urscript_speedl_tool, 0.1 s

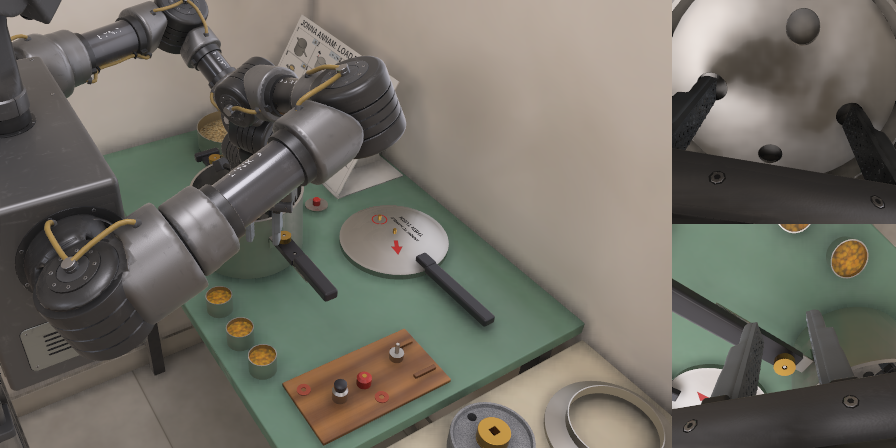R -99 791 959, 0 100 0, -99 0 16, 35. L -149 953 1165, -2 100 3, 84 0 54, 101. Base. Camera 988, 2 62 78, 100 -3 0

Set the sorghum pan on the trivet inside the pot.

speedl(in_tool([0.000, 0.000, 0.000, 0.00, 0.00, 0.00]), a=5) # right
rq_move(173) # right
speedl(in_tool([-0.002, -0.002, -0.029, 0.00, 0.00, 0.00]), a=5) # left
rq_move(21) # left
set_base([0.000, 0.000, 0.00])
